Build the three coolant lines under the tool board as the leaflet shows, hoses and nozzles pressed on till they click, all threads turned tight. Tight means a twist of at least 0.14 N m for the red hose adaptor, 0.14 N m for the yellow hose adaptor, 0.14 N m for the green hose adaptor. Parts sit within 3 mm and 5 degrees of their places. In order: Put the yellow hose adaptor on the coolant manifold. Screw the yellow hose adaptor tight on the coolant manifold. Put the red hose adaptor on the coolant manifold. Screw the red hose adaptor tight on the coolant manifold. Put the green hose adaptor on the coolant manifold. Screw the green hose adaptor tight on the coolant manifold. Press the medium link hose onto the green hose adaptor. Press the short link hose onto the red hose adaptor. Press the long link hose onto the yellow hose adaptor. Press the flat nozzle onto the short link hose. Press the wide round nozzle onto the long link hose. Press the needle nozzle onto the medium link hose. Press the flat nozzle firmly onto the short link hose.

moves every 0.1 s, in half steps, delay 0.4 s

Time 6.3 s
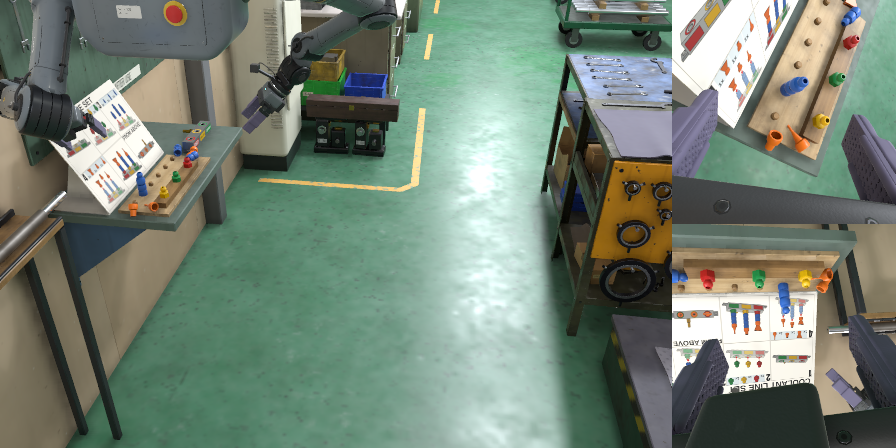C533 R430690688430571491515502401094e522598648 L325687653517574564594468511094e352623546

hold
B500498505
B499493516
B499486532
B499480546
B499476557
B499473565
B499472568
B499472566
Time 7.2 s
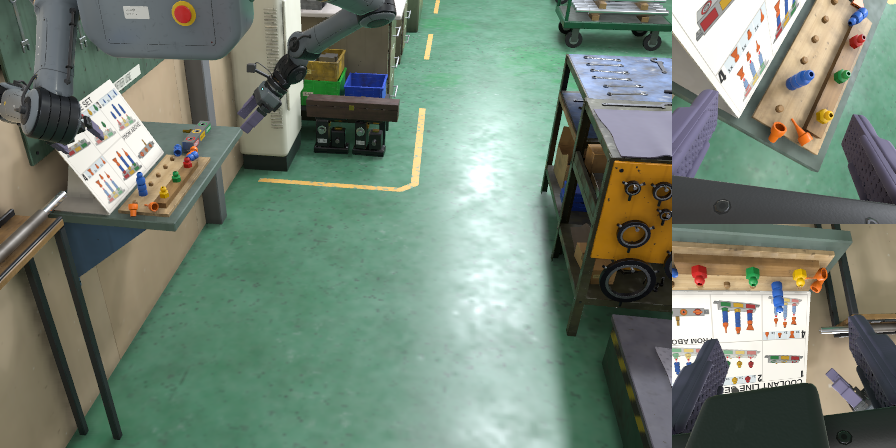C533 R427691688431571486522502403094e521598653 L325687645513575565593468518094e357623542

B499474560
B499479551
B499484538
B499490524
B499496510
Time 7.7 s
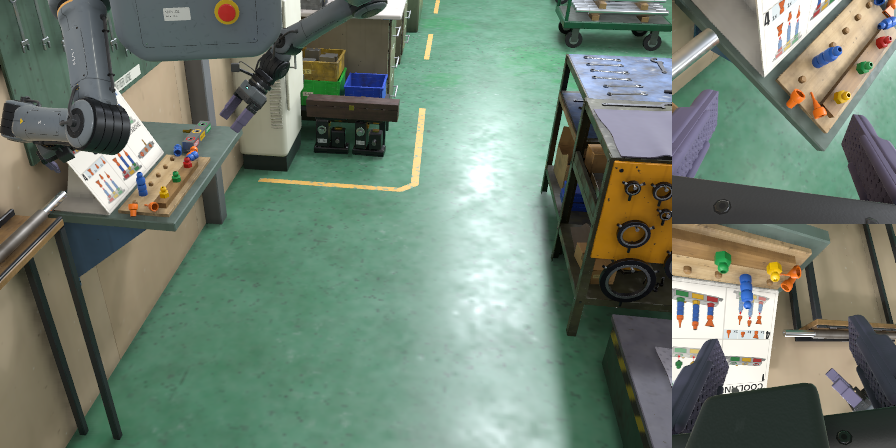C533 R416690687436571469546502411094e517598676 L328687620496574567586468540094e385623529

B498497510
B497494523
B495489540
B493484553
B491481562
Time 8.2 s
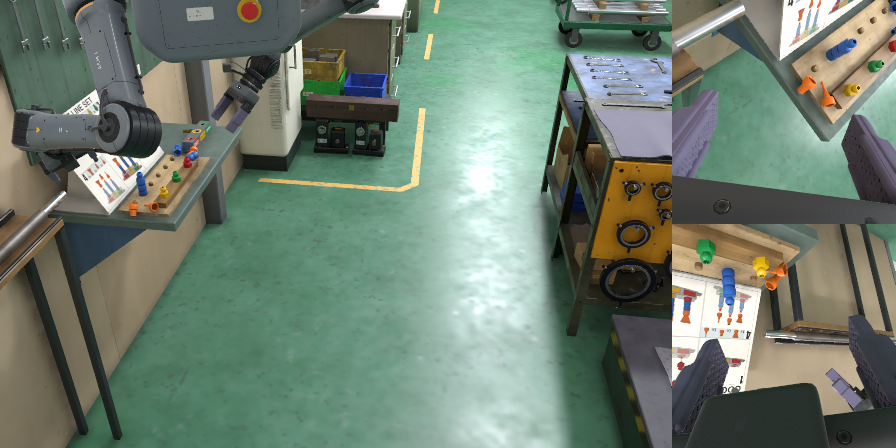C533 R412690685440571463555502416094e512598688 L331687610489574566581468549094e400623524

B490479567
B491479567
B492481563
B493484555
B494487545
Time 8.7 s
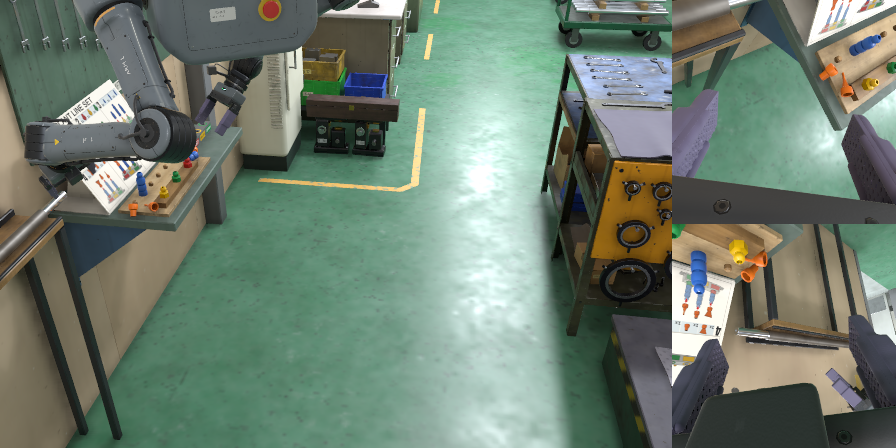C533 R402690678448571452570502428094e502598697 L337687589477574563570468564094e418623518

B495491531
B497496515
B499498508
B498498516
B496496533
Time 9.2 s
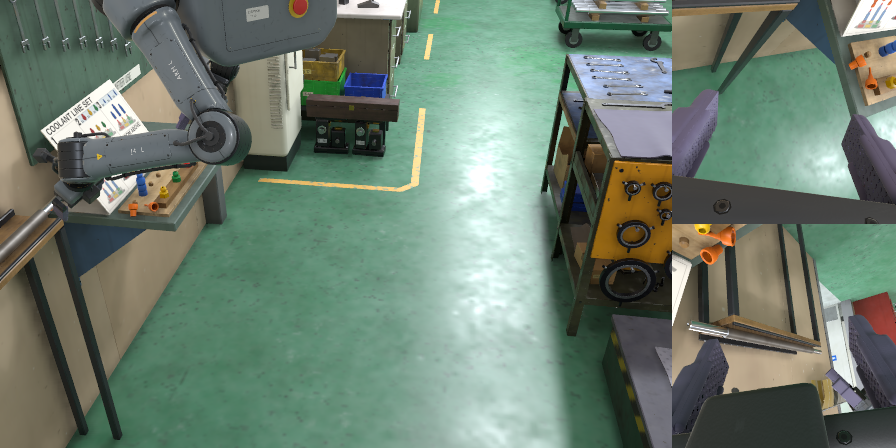C533 R394691668459571442583502445094e486598709 L349687567464574556555468577094e445623515

B494494548
B493492558
B493491565
B492491568
B492491566
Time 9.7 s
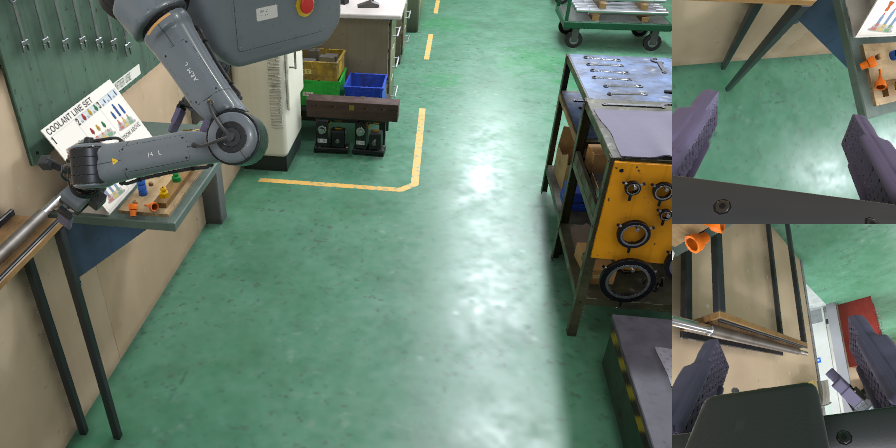C533 R389690662465571439588502452094e478598711 L353687558459574553548468582094e453623515

B493492560
B494493551
B495495539
B497497524
B499499510
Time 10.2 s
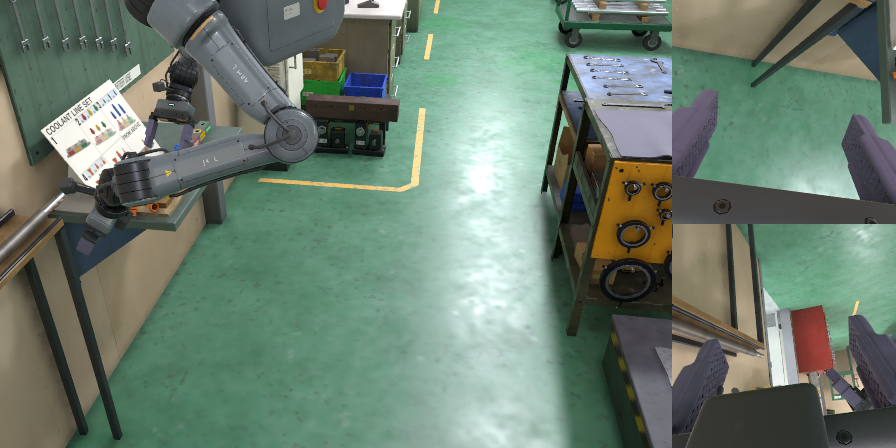C533 R379691643481571432597502475094e453598713 L370687533447574541527468591094e477623516

B500500510
B500499523
B499498540
B499497552
B499497561
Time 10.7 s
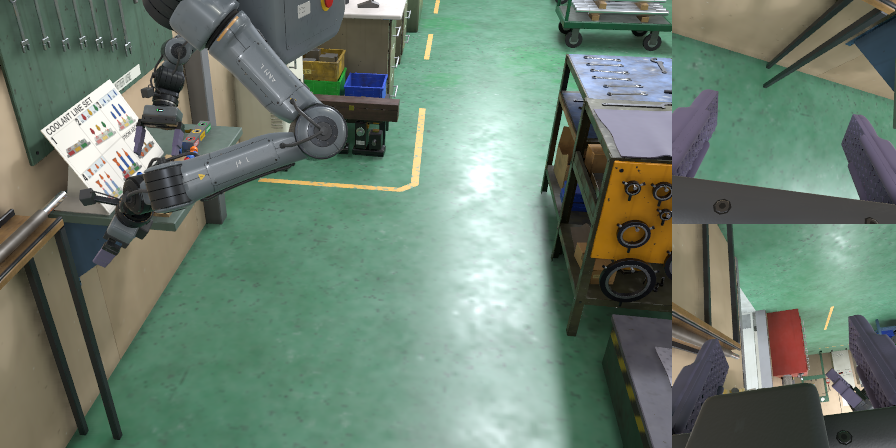C533 R375690634489571430599502487094e439598711 L379687524443574535516468593094e489623520

B499497566
B499497567
B499497564
B499497557
B499498546
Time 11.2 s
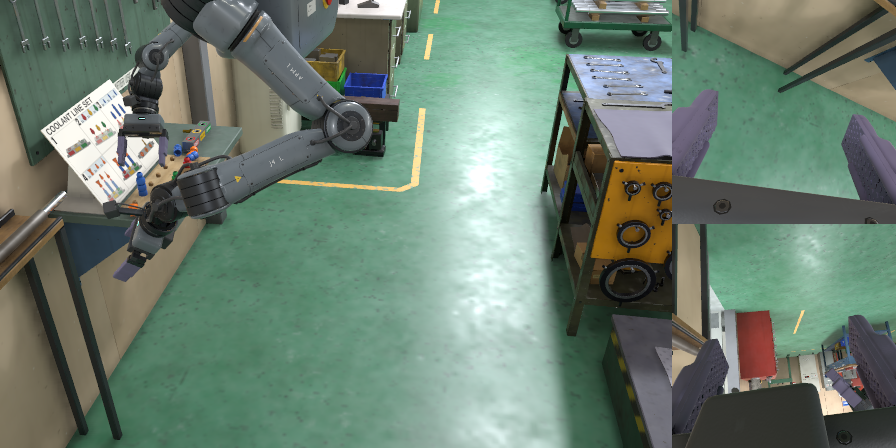C533 R369690618501571429600502504094e421598707 L393687511438574524499468595094e500623525

B499498532
B500499516
B500500508
B501499516
B502498532
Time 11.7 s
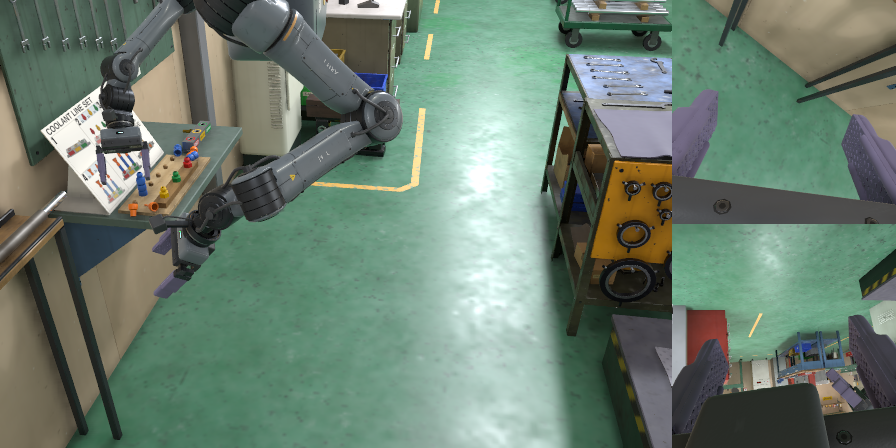C533 R366690597517571431596502527094e394598693 L413687497434574510478468592094e516623537

B503497547
B503496558
B504496565
B504496567
B504496564
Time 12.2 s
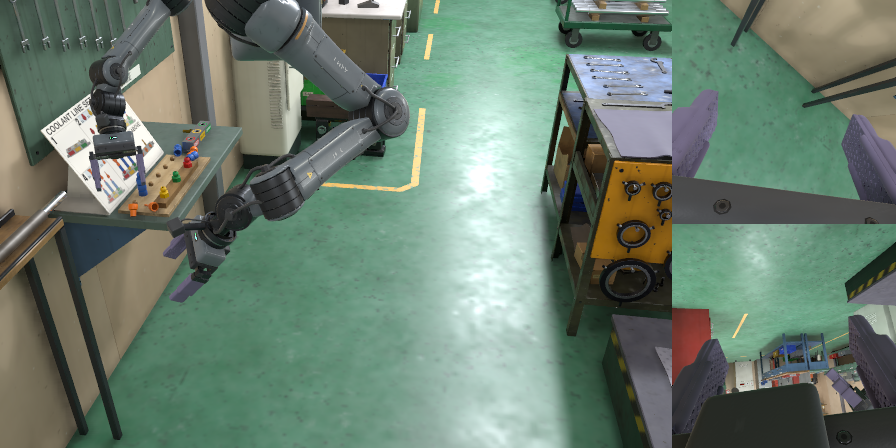C533 R365690590522571433594502534094e388598689 L420687494433574505471468590094e518623540

B503496558
B503497548
B502499534
B501500517
hold
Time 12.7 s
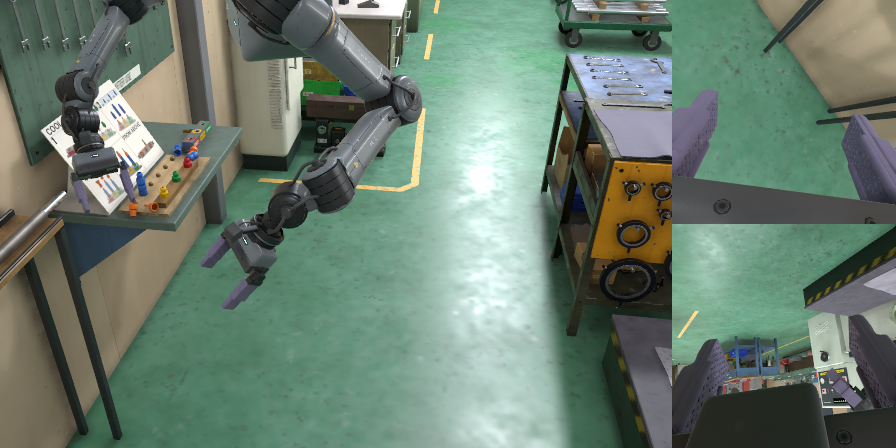C533 R366690567538571440583502556094e364598669 L442687487434574488449468580094e527623556

hold
hold
hold
hold
R500506500 L500506500
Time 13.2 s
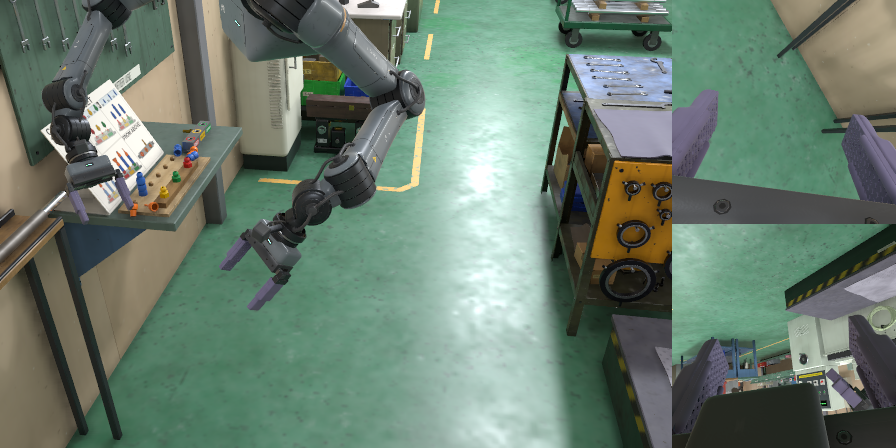C533 R368691558543571444578502563094e355598658 L451687486436574482443468576094e529623563

R500514500e500514500 L500514500e500514500
R500522500e499524502 L500522500e502526500
R500532502e499532502 L500530500e502534500
R500540500e500538500 L500538500e500538500
R500548500e501546498 L500548500e498542500
R500550500e503546495 L500552500e496544501
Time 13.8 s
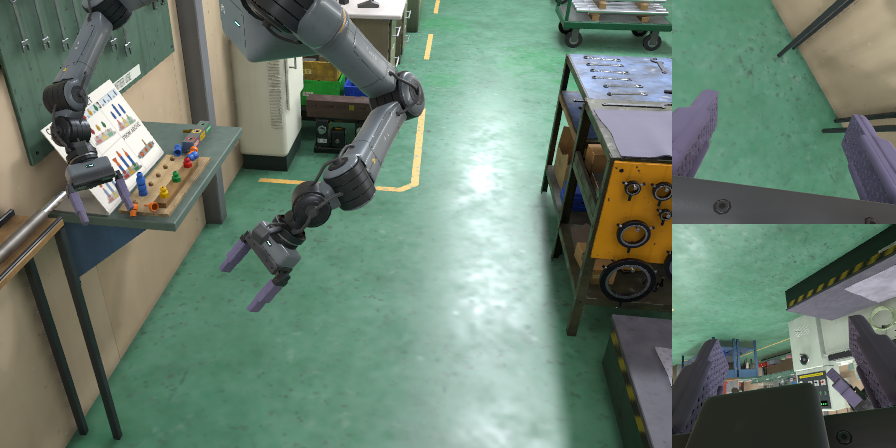C533 R367692558543571444578502563094e355599658 L451689486436574482443468576094e529625563

R500544500e501542498 L500546500e498542500
R500540500e500540500 L500540500e500540500
R500540500e500540500 L500538500e500540500
R500540500e500540500 L500540502e500540500
R500540500e500542500 L500542502e500540500
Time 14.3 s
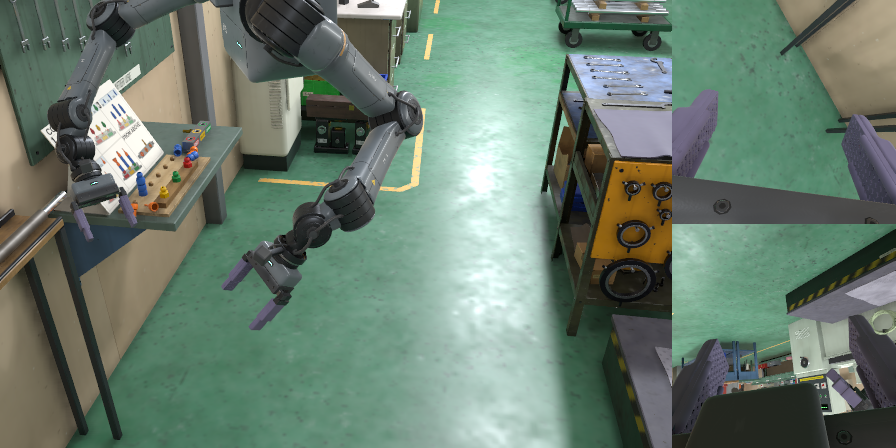C533 R367704559543571444578502563094e355610657 L451700486436574482443468576094e529636563

R500538500e500540502 L500540500e502540500
R500540500e500540500 L500540500e500540500
R500538500e500538500 L500538500e500540500
R500540500e500540500 L500540500e500540500
R500540500e500540500 L500538500e500540500
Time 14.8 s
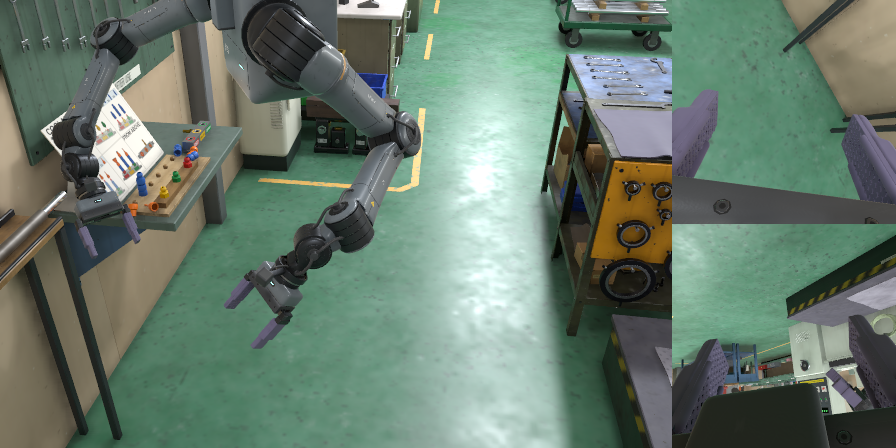C533 R367715559543571444578502563094e356622657 L451712486436574482443468576094e528647563

R500540500e500540500 L500538500e500540500
R500540500e500540500 L500540500e500540500
R500540500e500540500 L500540500e500540500
R500538500e500540500 L500538500e500540500
R500540500e500540500 L500540500e500540500
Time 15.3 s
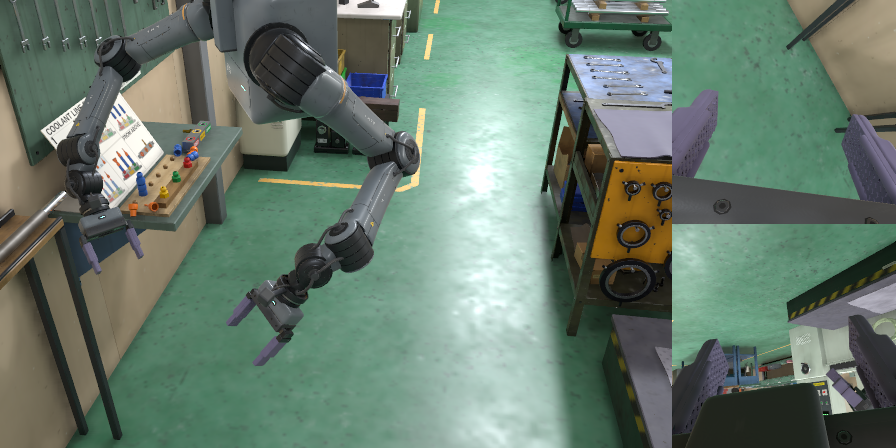C533 R368727559543571444578502563094e356633657 L451723486436574482443468576094e529658563

R500540500e500540500 L500540500e500540500
R500540500e500540500 L500540500e500540500
R500540500e500540500 L500540500e500540500
R500538500e500538502 L500538500e502540500
R500532500e499536504 L500534500e502538500
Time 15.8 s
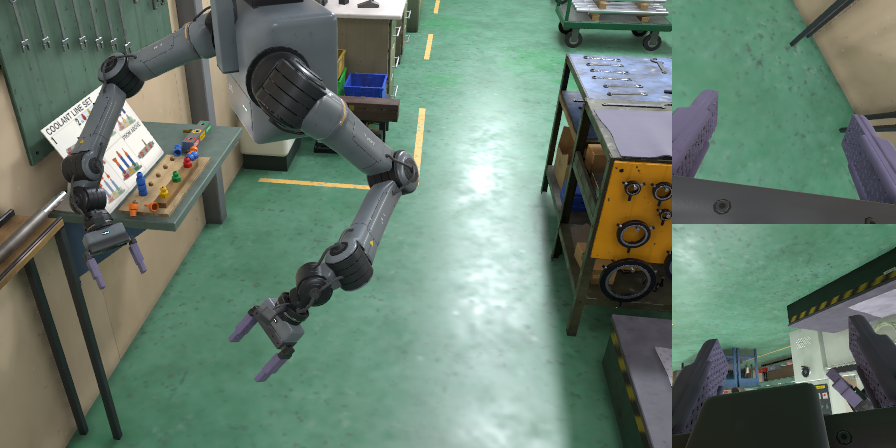C533 R367738558543571444578502563094e356644657 L451734486436574482443468576094e529670564

R500524500e497530505 L500524500e504534499
R500514500e499518502 L500514500e502520500
R500506500
hold
hold
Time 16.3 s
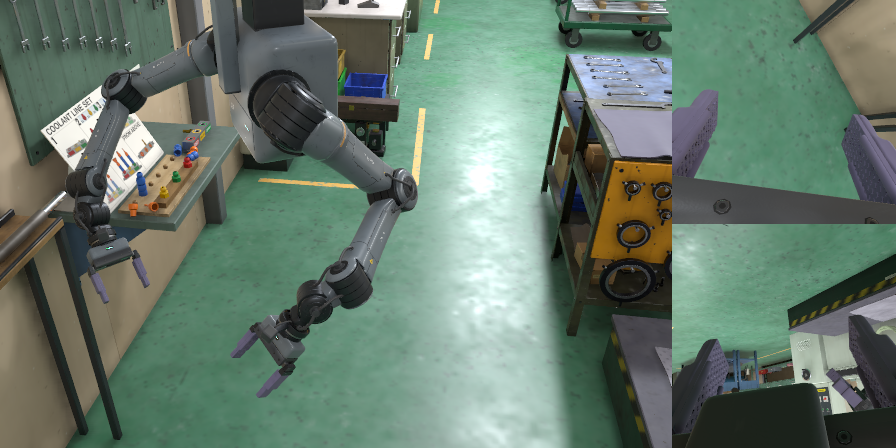C533 R367749558543571444578502563094e355655658 L451745486436574482443468576094e529681563

hold
R501496512505508497460
R500488525514516490460
R499478546525530484460
R497468563534544477500
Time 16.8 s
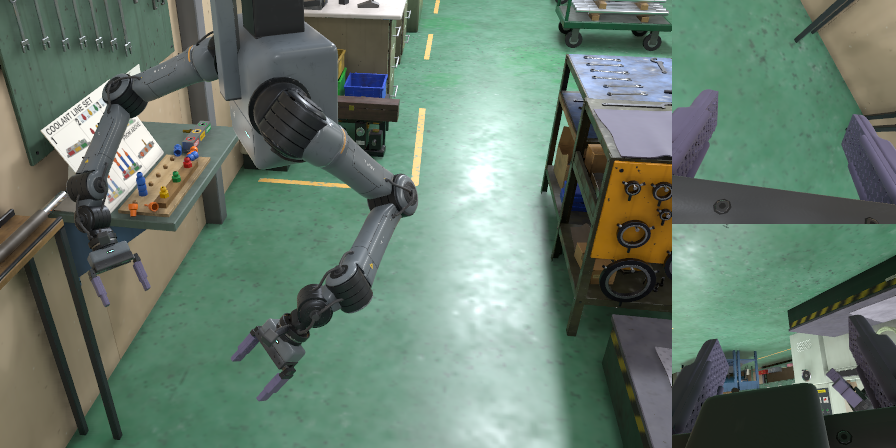C533 R368750559543571444578502563094e355657658 L451747486436574482443468576094e529683563

R498462583540556472461
R498460595546566468500
R499462597548572470500
R501464597549574472500
R501466597545576473500
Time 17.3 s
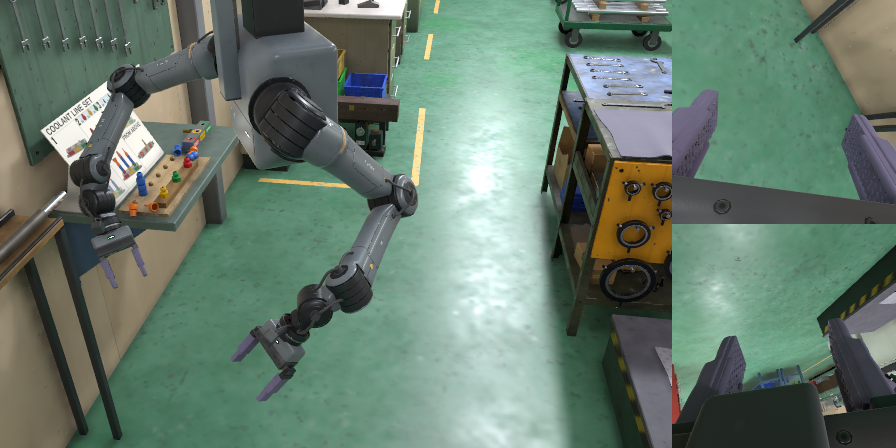C533 R367743573538578449592474529054e357653672 L451747486436574482443468576094e529683563

R499468599543578475500
R498472601542580477500
R498476599540582480500e535462559
R499478597537584483500
R499480599535586485500
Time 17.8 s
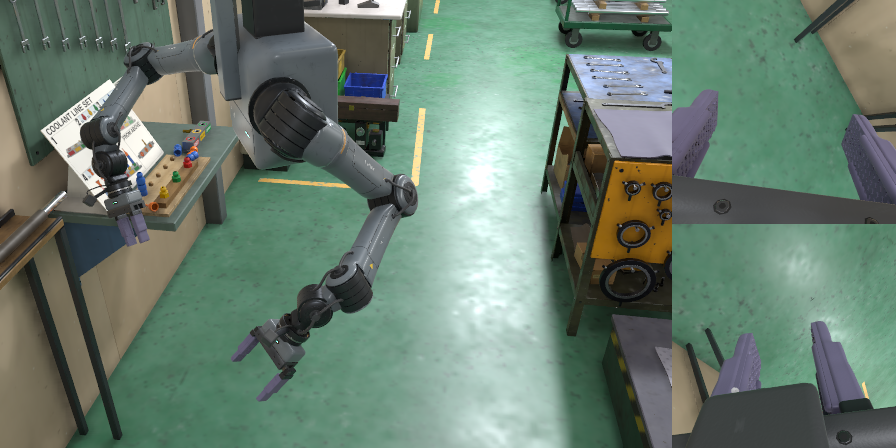C533 R367734598528588461578455456041e363646690 L451747486436574482443468576094e529683563

R500484601534586488500
R499486599531586492500
R498490599530588495500
R498492599526590498500
R499494597525590500500
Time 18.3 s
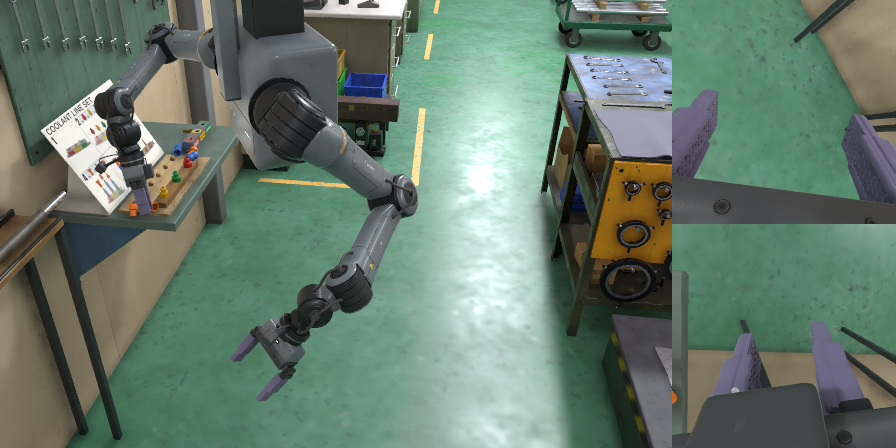C533 R367727626518595475509474404041e375636707 L451747486436574482443468576094e529683563

R498498595523588501500
R498500585519578504500
R499502572514564505500
R498502550509546504500
R499502531507528502500
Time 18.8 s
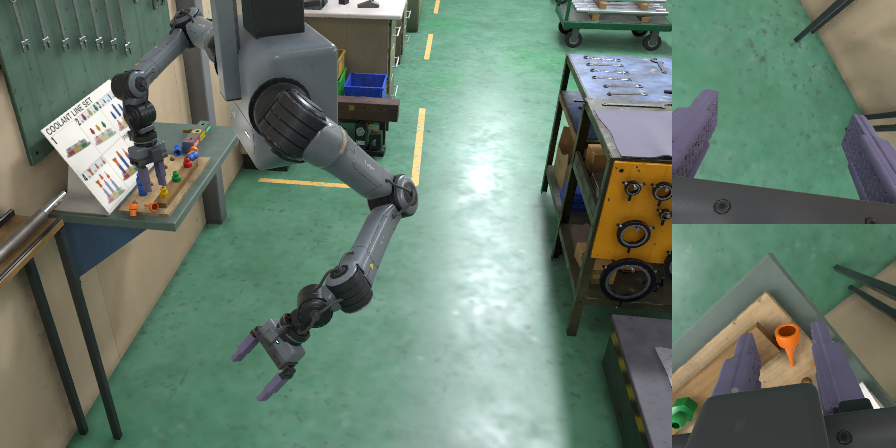C533 R366724654506599491430497428041e391629720 L451747486436574482443468576094e529683563

R499502515504514501500
hold
hold
R500510500500498500500
R500524500500496500500
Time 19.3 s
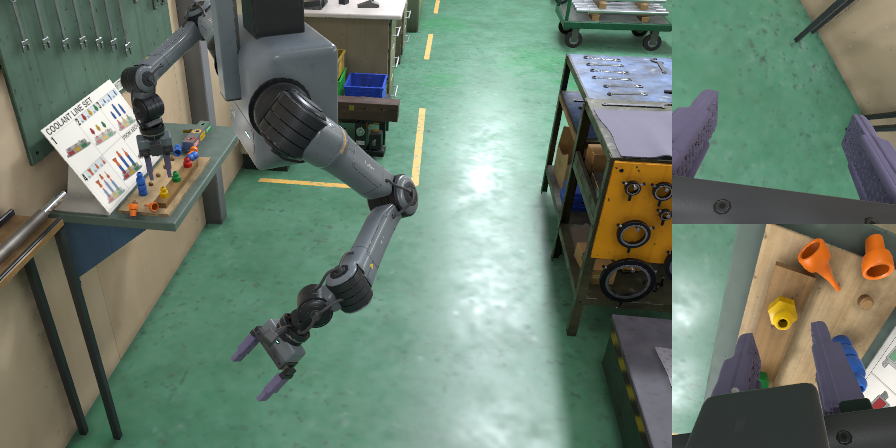C533 R366725669500600500405500468041e401625725 L451747486436574482443468576094e529683563

R500542500500494500500
R500554498
R500552500499496502500
R500542502
R500526502
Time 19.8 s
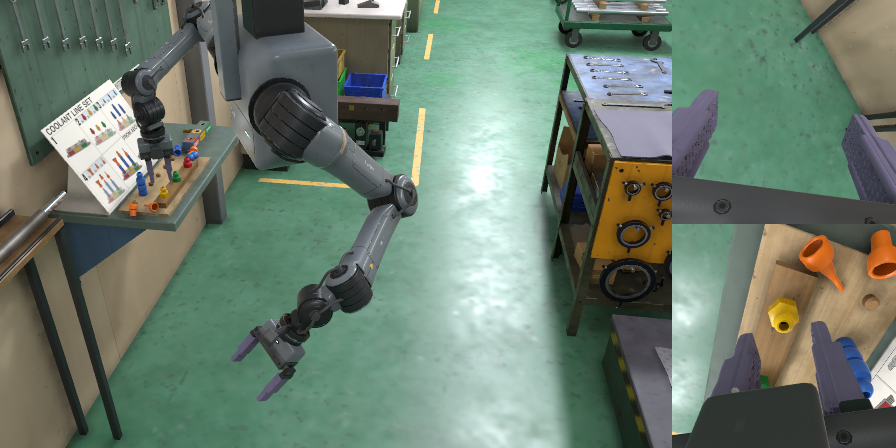C533 R366729669500600500406500467041e400626725 L451747486436574482443468576094e529683563

R500514500500500500500
R500506498
hold
R500500500
R500500500500500500481
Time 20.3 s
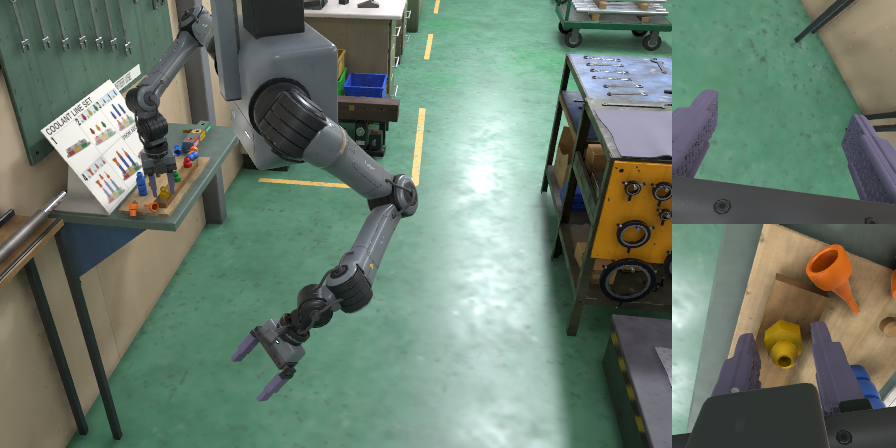C533 R366740669500600500407500464041e396629723 L451747486436574482443468576094e529683563

hold
hold
hold
hold
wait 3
R500498500
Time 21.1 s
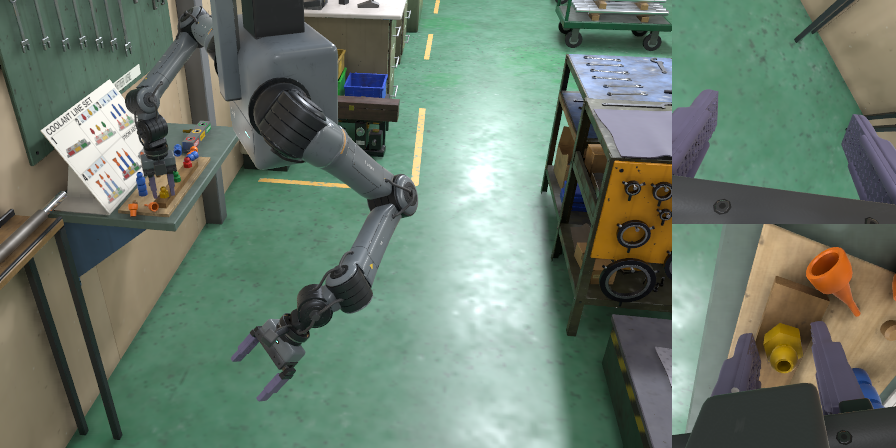C533 R366741669500600500407500464040e396629723 L451747486436574482443468576094e529683563

R500492500
R500482500
R500464500
R500448500
R500452502
R500466500
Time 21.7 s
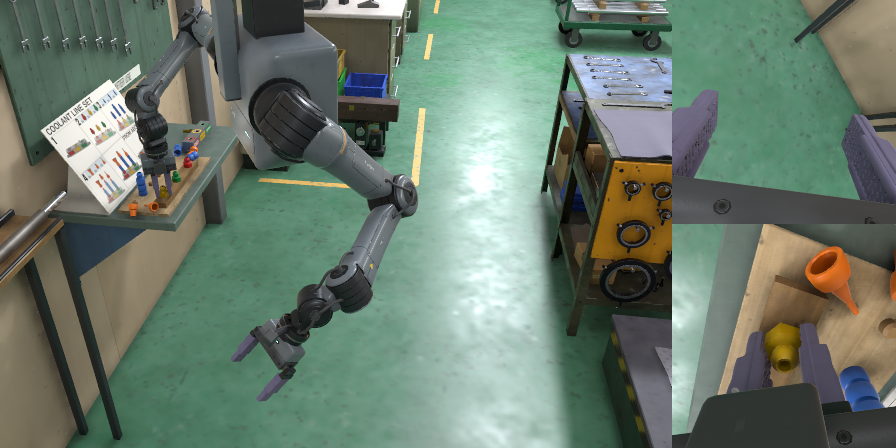C533 R366739669500600500407500464025e396629723 L451747486436574482443468576094e529683563

R500482500
hold
hold
R501498512500492500500
R501492529500480500500
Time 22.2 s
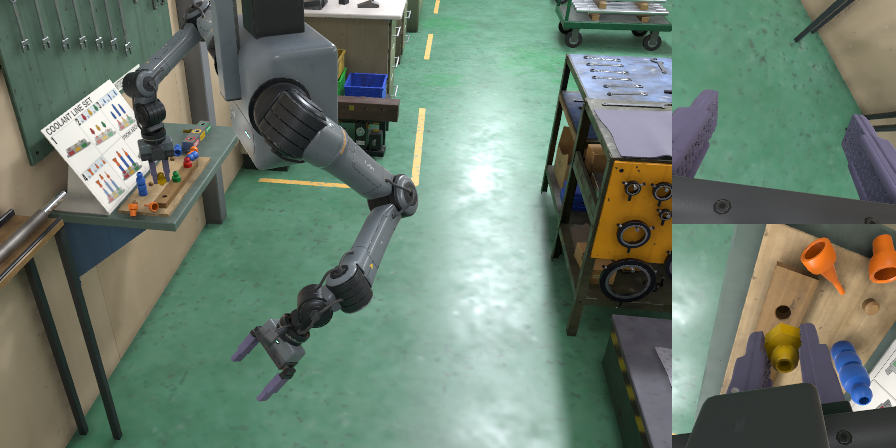C533 R366728669500600500407500464025e400626725 L451747486436574482443468576094e529683563

R501486553500466500500e548484519
R500482576500452500500e565482521
R501478598500440500500
R502478611500430500500
R504484616500426500500
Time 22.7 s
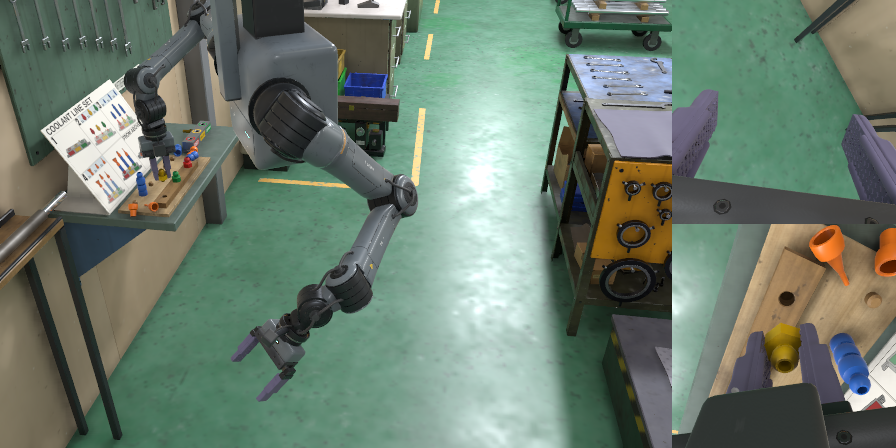C533 R366727674500600500411500454025e403624726 L451747486436574482443468576094e529683563

R502486619500424500500
R502488617500422502500e546478501
R502492617502422501500e533484500
R502498617502424500500
R504500618500424500500
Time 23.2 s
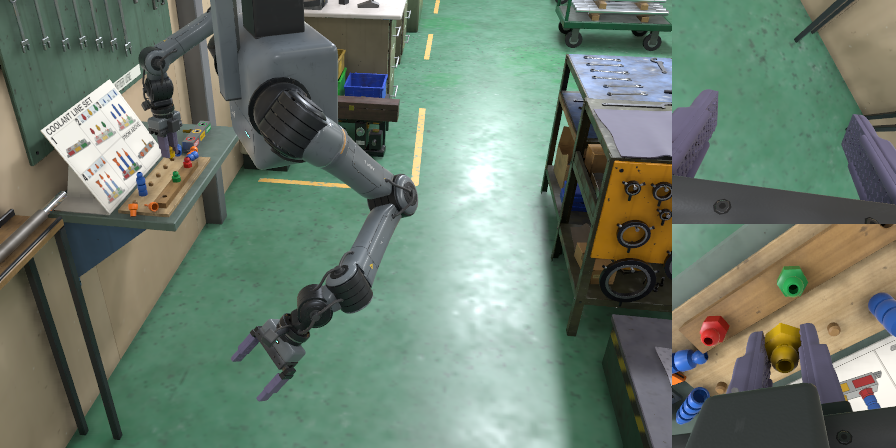C533 R367722703500600500455500411025e423616730 L451747486436574482443468576094e529683563

R502502619500424500500
R502508619500424500500
R502512617500424502500e468502497
R503516614502422501500e460510497
R503520614502424501500e448520496
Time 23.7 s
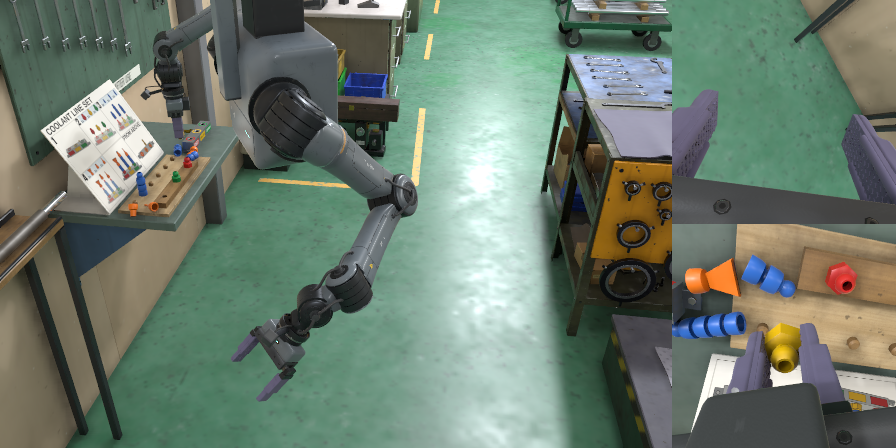C533 R368720736500600500527500404025e429610730 L451747486436574482443468576094e529683563

R501522613502426500500
R500522601502434500500
R502520584502444501500e439532486
R502518559500460500500e450526488
R503514536500476500500e469518491
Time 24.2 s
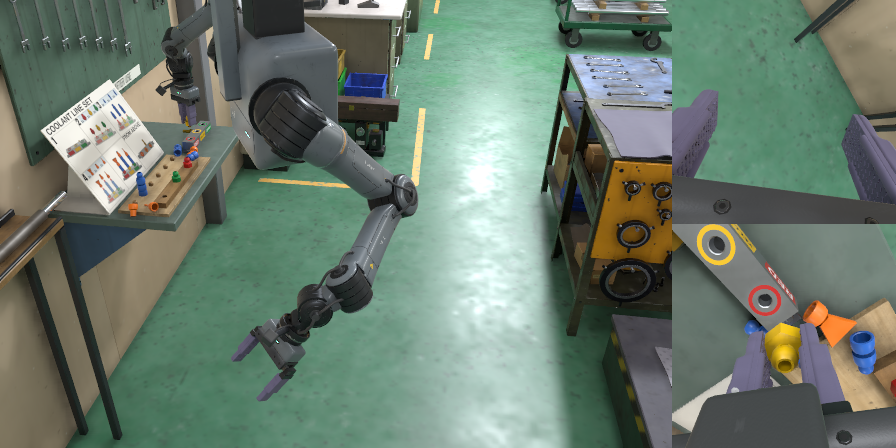C533 R368725769500600500584500446025e419612729 L451747486436574482443468576094e529683563

R499508515
R499500504502498500500
hold
R500500500500500500500
hold
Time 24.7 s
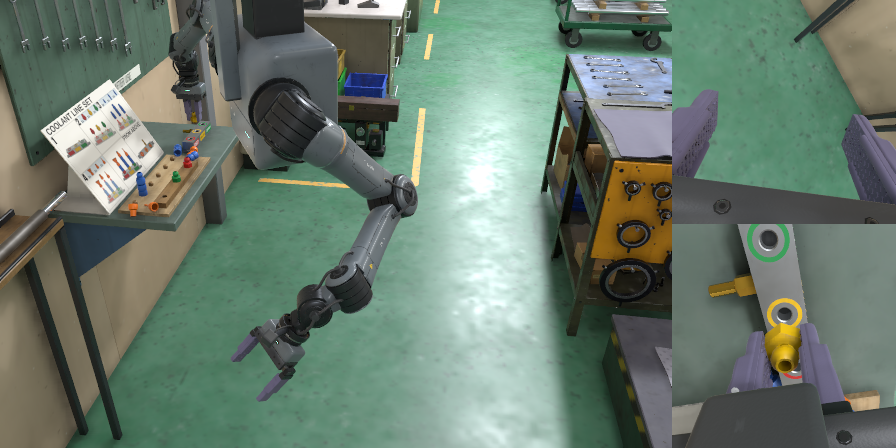C533 R369729787500600500599500484025e404620726 L451747486436574482443468576094e529684563

R502502500
R502508500
R500516498
R501528498
R504536499
R501534498
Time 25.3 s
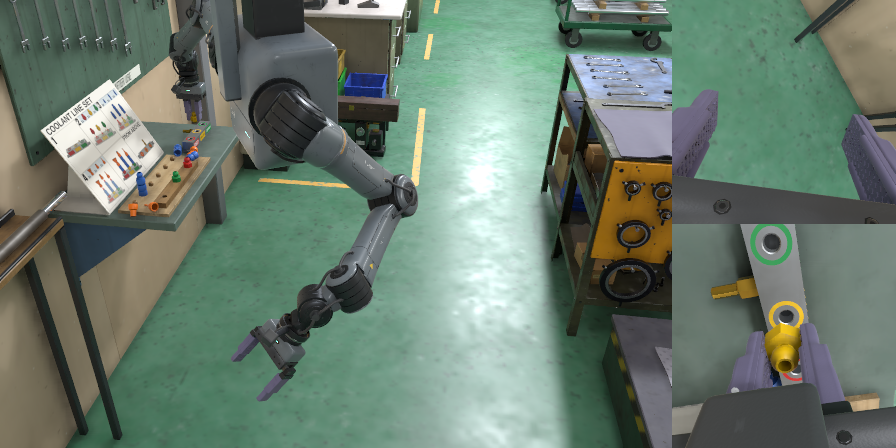C533 R369729787500600500599500484025e404620726 L451747486436574482443468576094e529683563

R500524500
R500516500
R500510500
hold
hold
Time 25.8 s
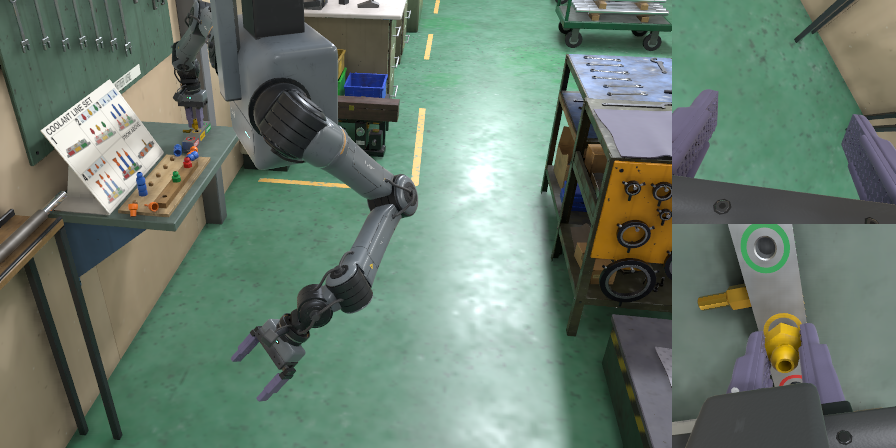C533 R369737786500600500599500484025e402625726 L451747486436574482443468576094e529683563

R500504500500546500500
R500502500500592500500
R500502500500608500500
R502502500500610500500
R502502500500610500500
